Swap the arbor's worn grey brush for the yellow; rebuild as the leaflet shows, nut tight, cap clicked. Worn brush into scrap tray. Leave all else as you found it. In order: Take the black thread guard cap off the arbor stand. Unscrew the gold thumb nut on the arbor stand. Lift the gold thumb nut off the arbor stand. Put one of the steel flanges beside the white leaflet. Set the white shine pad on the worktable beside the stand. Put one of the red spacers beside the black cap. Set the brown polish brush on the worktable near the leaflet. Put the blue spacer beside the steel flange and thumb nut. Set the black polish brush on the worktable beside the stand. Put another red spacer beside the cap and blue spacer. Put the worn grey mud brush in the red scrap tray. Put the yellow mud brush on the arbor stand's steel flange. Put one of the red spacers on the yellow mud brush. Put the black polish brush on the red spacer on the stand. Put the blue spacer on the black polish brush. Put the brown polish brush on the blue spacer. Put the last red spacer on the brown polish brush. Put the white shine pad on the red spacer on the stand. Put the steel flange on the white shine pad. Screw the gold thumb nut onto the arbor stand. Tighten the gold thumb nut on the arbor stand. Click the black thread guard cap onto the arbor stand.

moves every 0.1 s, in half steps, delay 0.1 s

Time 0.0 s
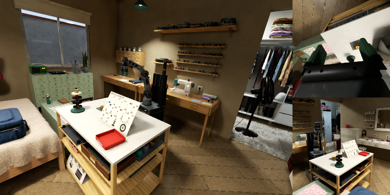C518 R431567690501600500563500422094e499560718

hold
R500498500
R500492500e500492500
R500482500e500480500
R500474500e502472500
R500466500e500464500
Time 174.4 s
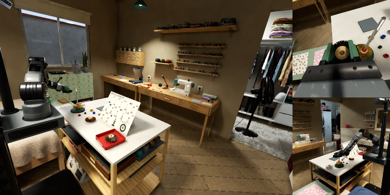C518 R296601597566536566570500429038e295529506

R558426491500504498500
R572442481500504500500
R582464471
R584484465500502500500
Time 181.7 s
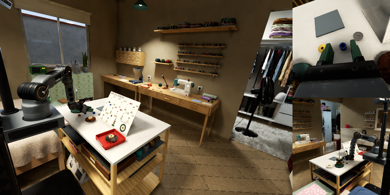C518 R367647570568541560566500425048e332544522

hold
R516516514
R532530526
R532536524
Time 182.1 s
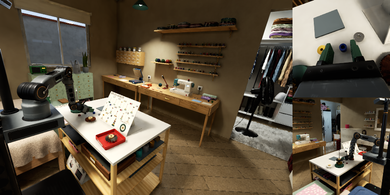C518 R370650572568541560566500425048e333545522

R520532516
R508518508
hold
hold
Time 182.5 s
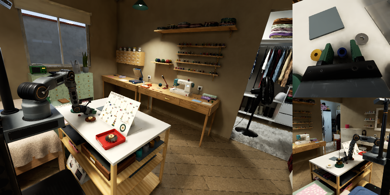C518 R374655575569541560566500425048e337552523

R500500498500500500460
R500500500500500500460
R500500500500500500460
hold
R500500500500500500460
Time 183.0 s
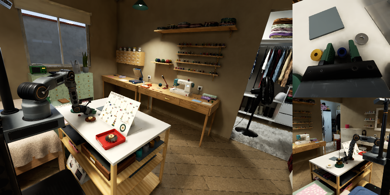C518 R373655575568541560566500425037e337552523

hold
hold
hold
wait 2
R500470500
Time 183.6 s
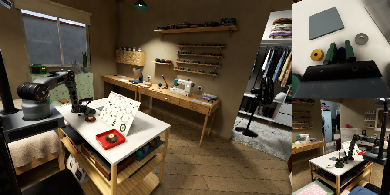C518 R373655575568541560566500425024e337552523

R496438500
R480420498
R464414498
R454412499500500500500
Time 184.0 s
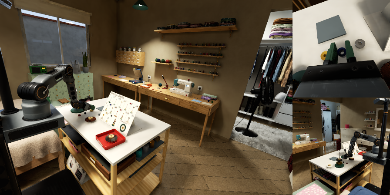C518 R370641575568541560566500425024e335542521

R448414499
R446416499500498500500
R446416499
R446416499
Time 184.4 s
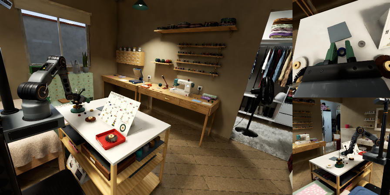C518 R359622575568541561567500426024e327525513

R446416499
R446416499
R444416501
R440422507
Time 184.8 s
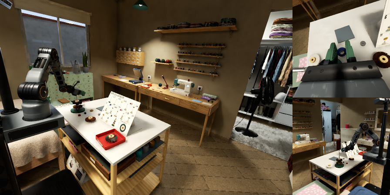C518 R347603575568541561567500426024e320512502

R436428517
R432442533500498500500
R431458545
R443480547
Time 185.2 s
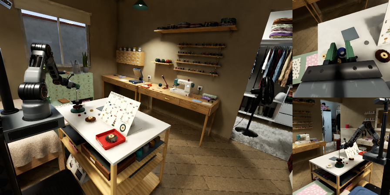C518 R332589580567542561568500426024e315506494

R459496541
R482502524
hold
hold
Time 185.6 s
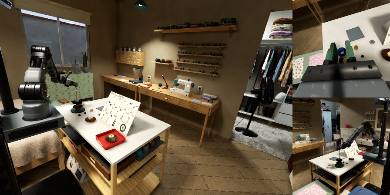C518 R325588587567541561568500426024e311509497

hold
R500500500
R500502500
R500508500
R500514500
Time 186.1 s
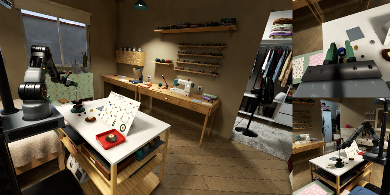C518 R325588587567541562568500426024e311510497

R500522500
R500530500
R500540500
R500548500
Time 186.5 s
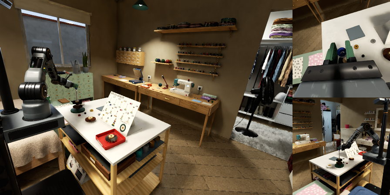C518 R325593587567541562568500426024e310512500

R500550500
R500560500
R500578500
R500586500
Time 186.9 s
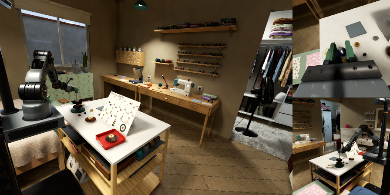C518 R325605587567541562568500426024e309519505

R500586500
R500574500
R500552500
R500526500
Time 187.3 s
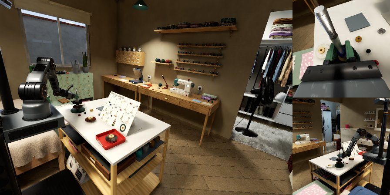C518 R325623587567541561568500426024e306531513

R500508500
hold
hold
R500502500500500500520
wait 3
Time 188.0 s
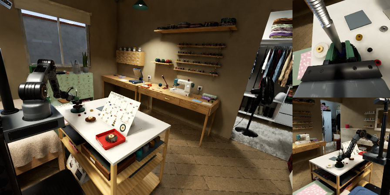C518 R325626587567541562568500426024e305534514

hold
hold
hold
hold
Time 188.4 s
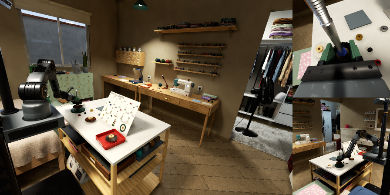C518 R325627587567541562568500426044e305534514

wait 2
R486476486
R472456468500502500516
R463464442500508500500
R465490422500516498500
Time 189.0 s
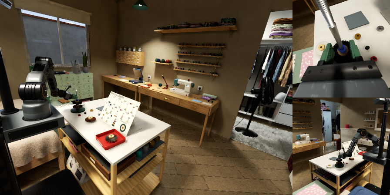C518 R321621582568541561567500426044e304529511

R489510412500522498500
R521522410502524498500
R553530421502524498500
R573532433500522498500
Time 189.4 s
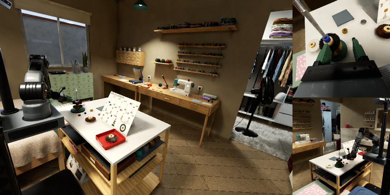C518 R320623563577540550554500416060e298526506

R585532443500520498500
R589532451500520498500
R589532453500520498500
R589530453502518498500
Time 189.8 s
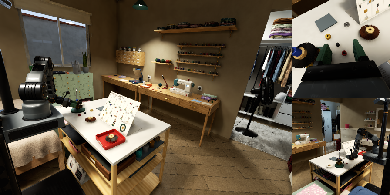C518 R339630551584538537541500409060e303529510

R589530453502518498500
R587530455500518498500
R587530455500518498500
R585528455500516498500
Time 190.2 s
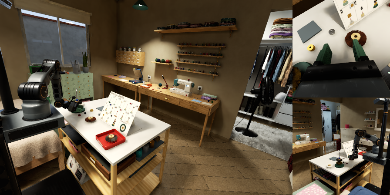C518 R359637540589537526528500404060e314534516

R568524463500514498500
R548518473500510498500
R524508486
R508502494500502500500
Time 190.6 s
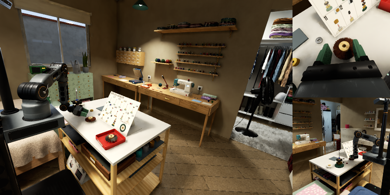C518 R372642533592536518519500402060e325539520

R502500498
hold
hold
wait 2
R522514504
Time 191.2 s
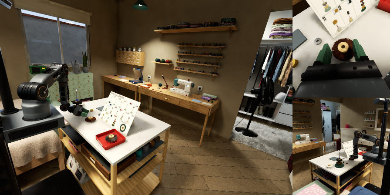C518 R373642532592536517518500402060e326539520

R542530509
R540536509
R526532504
R512520500
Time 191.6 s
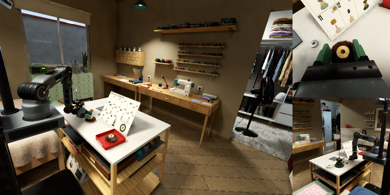C518 R380648534592536517518500402060e333544522

hold
R500500500
R500498500500500500460
R500500500500500500460
R500500500500500500460
hold
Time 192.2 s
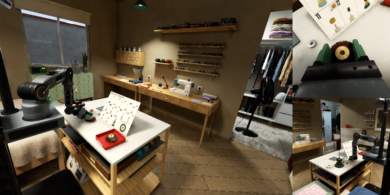C518 R381650534592536517518500402060e334547522

R500500500500500500460
R500500500500500500460
R500500500500500500461
hold
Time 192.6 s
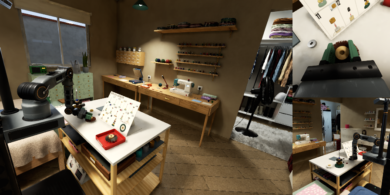C518 R381650534592536517518500402038e334547522

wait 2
R498468502
R494434508500498500500
R482418524500494500500
R469416542500488500500
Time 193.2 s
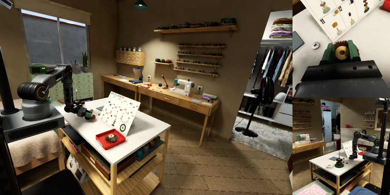C518 R380643535592536518519500402037e334540520

R459418553500486500500
R457422557500484500500
R455424559502484500500
R455424559502484500500
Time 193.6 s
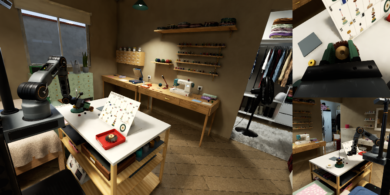C518 R372624546589536527529500404037e328524512

R455422559500484498500
R455422561500484498500
R455422559500484500500
R455422559500484500500
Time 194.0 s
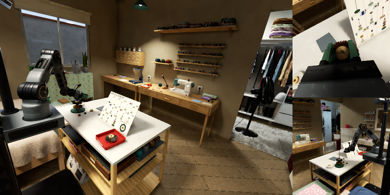C518 R362607559585536538541500409037e323513503

R451426559500482500500
R447428559500482500500
R437436557502482500500
R425448555502482500500
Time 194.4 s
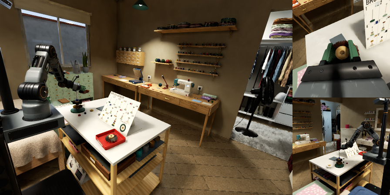C518 R351591573580536549552499415037e320506496

R413464551500482500500
R409478543500482500500
R422492531500484500500
R440502521500488500500
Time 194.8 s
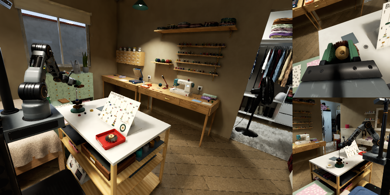C518 R333582584572536559563500423037e314507495

R468504510
R492500502
hold
R502500500
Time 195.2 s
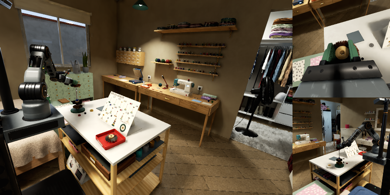C518 R324582587569536563567500426037e311508496

hold
R502506500
R504512500
R504520500
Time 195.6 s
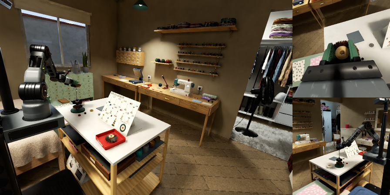C518 R325583587569536563567500426037e311508496

R502526500
R500538498
R500550498
R500558500500498500500
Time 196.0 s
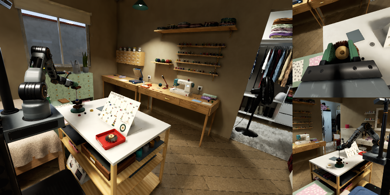C518 R325589587569536563567500426037e310511499

R500566502
R500584500
R500592500
R500576500
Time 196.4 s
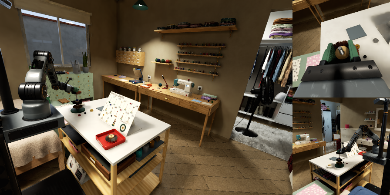C518 R325604587569536563568500426037e308520506

R500548498
R502522498
hold
hold
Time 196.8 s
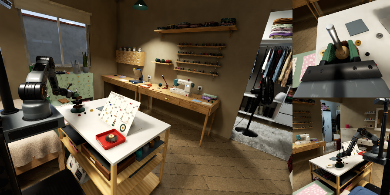C518 R325616587569536563568500427037e306528511

R500502500500500500519
hold
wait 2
R502502500
hold
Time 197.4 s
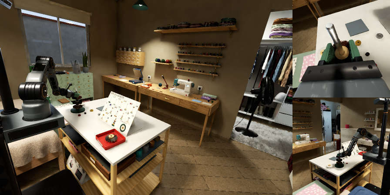C518 R325616587569535563568500427047e306528511

hold
hold
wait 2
R484474484
R466450466498500502492
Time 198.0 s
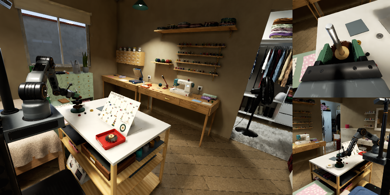C518 R325616587569535563568500427056e306528511

R453448439
R451468421498500502500
R471506414498500502500
R497542416498500502500
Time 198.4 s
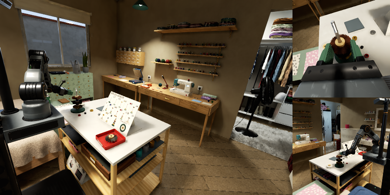C518 R315607573568537564568500427048e302517501

R527570436498500502500
R547586455498500502500
R556592467496500502500
R558590471
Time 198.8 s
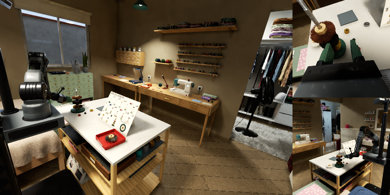C518 R321623560567539563569500427048e299521503

R558590471498500502500
R556588473
R546574477498498502500
R534552482
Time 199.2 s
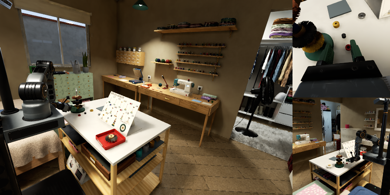C518 R334643553567540563569500427048e302536514

R518528490
R506510496
hold
hold
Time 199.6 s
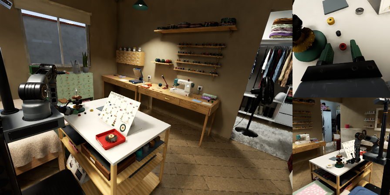C518 R337648551566541563569500428048e305543517

R500500500
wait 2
R516514514
R530530528
R530536528
R520530518
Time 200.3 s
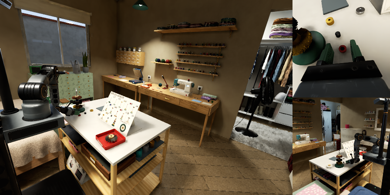C518 R341652555566541563569500428048e308546520

R510518508
hold
hold
R498498500500500502460
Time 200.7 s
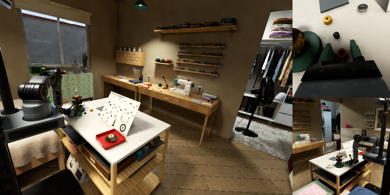C518 R343656557566541563569500428048e311551521

R500500500500500502460
R500500500500500500460
hold
R500500500500500500460
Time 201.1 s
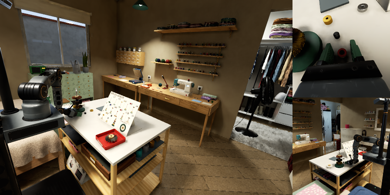C518 R343656557566542563569500428043e311550521

R500500500500500500466
hold
hold
hold
hold
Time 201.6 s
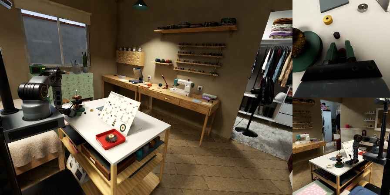C518 R343656557566541563569500428024e311550521

R500466500
R500430502
R496408506
R494398512
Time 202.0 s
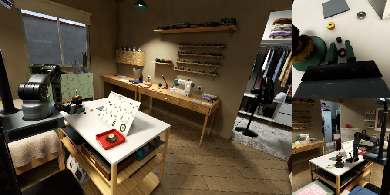C518 R343646557565542563569500428024e312543519

R492394516500502500500
R490392516
R490394516
R492394518500502498500
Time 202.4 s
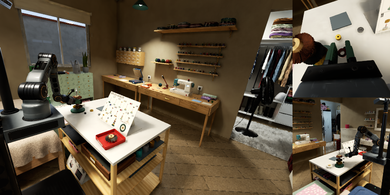C518 R341622561566542563569500428024e313522509

R490394520
R484396526
R478404538
R469418552
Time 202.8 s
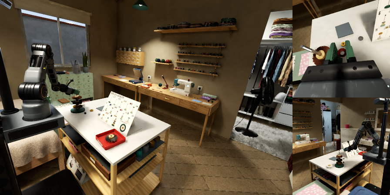C518 R338599566567541562568500427024e316506495

R457446569
R451474581500502500500
R455492575
R465498556
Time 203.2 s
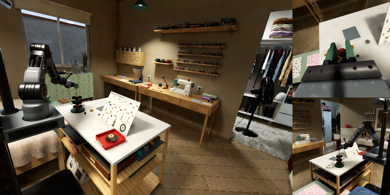C518 R328589582567542561567499426024e314506494

R482498528
hold
hold
hold
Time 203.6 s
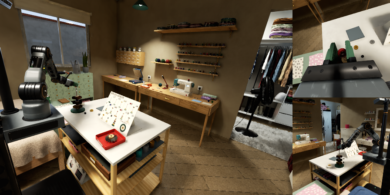C518 R325589587567542561568500426024e311510498

R500506500
R500514500
R500520500
R500524500
